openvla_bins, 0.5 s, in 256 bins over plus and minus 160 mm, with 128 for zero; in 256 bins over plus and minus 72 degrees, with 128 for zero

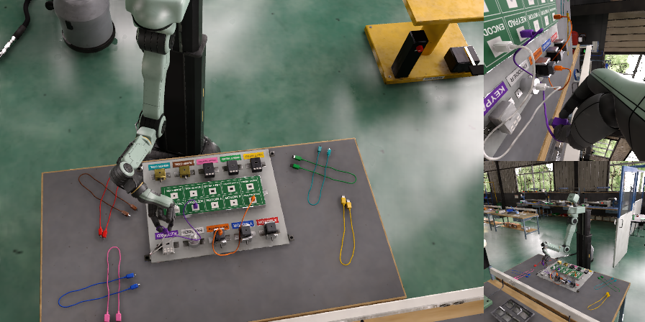R -289 250 1892, 10 97 21, 99 -12 9, 4, tips 19 41 148, 21 73 150, 9 54 76, -14 51 68. Base. Camera 2754, 8 -48 -87

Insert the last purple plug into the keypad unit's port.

124 114 111 128 128 128 0 128 128 128 128 128 128 128 128 128 128 128 128 128 128 128
